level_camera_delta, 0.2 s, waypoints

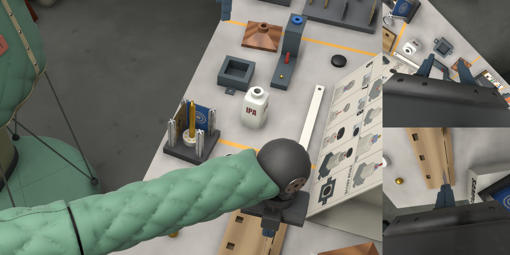R 148 939 501, 0 100 -1, 96 0 -27, 0. L 76 832 1021, 0 100 0, -14 0 99, 56. Camera 1873, 0 78 62, 100 0 0

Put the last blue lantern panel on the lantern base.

R482477529499483501500 L500500500
